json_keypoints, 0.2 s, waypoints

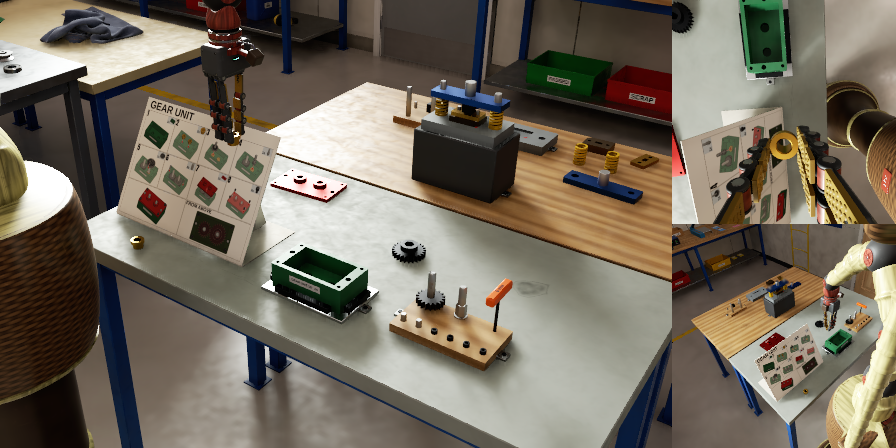R 478 -177 343, 1 0 -100, -100 -9 -1, 30. Base. Camera -479 -1348 981, 64 59 -50, 68 -73 0
{"arm": {"points": [477.3, -176.8, 462.7, 502.9, -174.4, 342.9, 453.4, -178.7, 342.6]}, "base": [0.0, 0.0, 0.000]}

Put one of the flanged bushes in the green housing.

{"arm": {"points": [477.8, -177.4, 462.7, 488.5, -176.4, 342.8, 468.6, -178.1, 342.7]}, "base": [14.0, -57.6, 0.012]}
